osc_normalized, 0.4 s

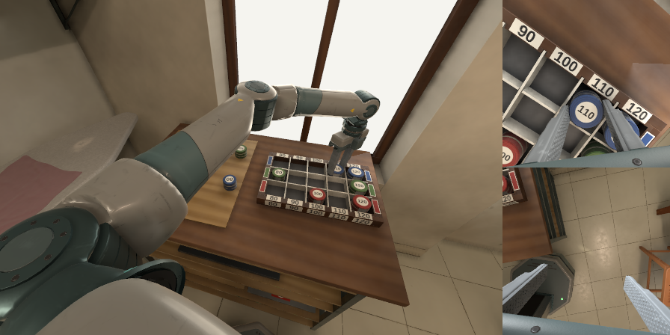R 473 -340 283, 0 0 -100, 0 -100 0, 128. L 761 88 52, 0 0 -100, 90 -43 0, 55. Base. Head 35 43. Camera 124 46 578, 59 42 -69, 57 -82 0

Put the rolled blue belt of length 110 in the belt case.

[0.000, 0.000, 0.000, 0.000, 0.000, 0.000, -1.00, 0.000, -0.001, 0.005, 0.000, 0.000, 0.000, -0.09, 0.000, 0.000, 0.000, 0.000, 0.000]
